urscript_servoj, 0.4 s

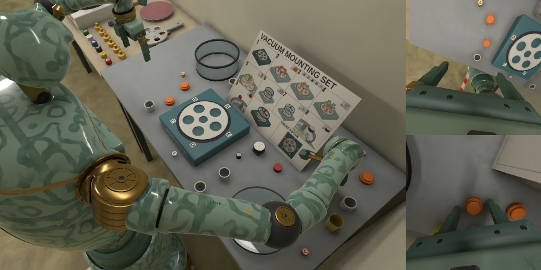R joints 77 56 -77 60 -127 95 -137, 548 -494 22, 0 -1 -100, 92 39 0, 62. L joints 106 50 -76 115 151 -133 116, 431 222 263, 1 0 -100, 0 -100 0, 110. Torso joints 296. Base. Camera 60 -524 842, 38 45 -81, 71 -71 -6
servoj([1.3492, 0.9702, -1.3450, 1.0514, -2.2222, 1.6649, -2.3980]) # right
rq_move(111) # right
servoj([1.8483, 0.8800, -1.3258, 2.0087, 2.6402, -2.3271, 2.0250]) # left
rq_move(0) # left
set_torso([0.296])
set_base([0.000, 0.000, 0.0000])

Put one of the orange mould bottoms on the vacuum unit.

servoj([1.3512, 0.9693, -1.3459, 1.0496, -2.2226, 1.6676, -2.3998]) # right
rq_move(187) # right
